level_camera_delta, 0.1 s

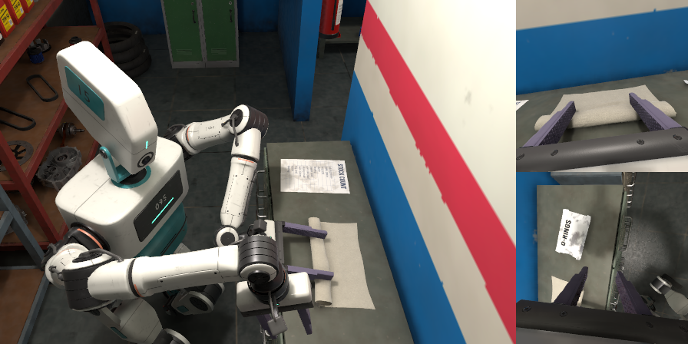R 65 801 368, 25 97 1, -97 25 -2, 61. L 171 884 603, 97 25 0, 0 -2 -100, 116. Base. Camera 914, 0 70 72, 100 0 0

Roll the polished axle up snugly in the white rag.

R500500500 L520507500500500501500
